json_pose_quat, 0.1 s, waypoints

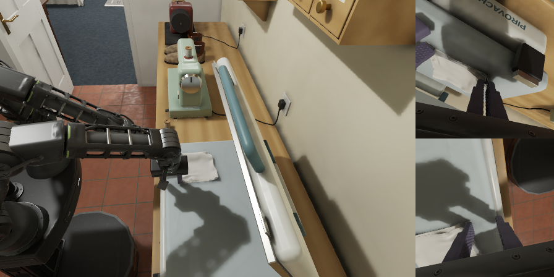R 547 -51 118, 0 25 -97, -100 0 0, 42. L 570 64 127, 78 2 -63, -20 96 -21, 7. Camera 572 -557 831, 13 70 -71, 99 -13 5
{"right": {"position": [0.547, -0.051, 0.118], "rotation": [0.091, -0.701, 0.702, 0.088], "gripper": 0.042}, "left": {"position": [0.570, 0.064, 0.127], "rotation": [0.427, -0.135, 0.893, -0.052], "gripper": 0.007}}

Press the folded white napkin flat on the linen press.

{"right": {"position": [0.540, -0.054, 0.129], "rotation": [0.090, -0.701, 0.702, 0.089]}, "left": {"position": [0.569, 0.065, 0.127]}}
